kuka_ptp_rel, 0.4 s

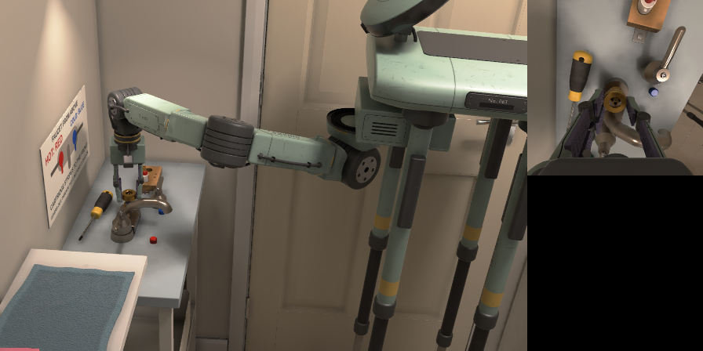R joints -45 111 98 93 70 81 -152, 768 -16 70, 1 0 -100, -96 -29 -1, 35. Torso joints 616. Camera 331 1394 954, 6 -87 -49, -99 -10 6

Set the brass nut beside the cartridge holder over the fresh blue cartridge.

PTP_REL {A1 -0.12, A2 -0.59, A3 0.68, A4 0.47, A5 0.67, A6 -0.79, A7 -0.19}
GRIP(30.2)
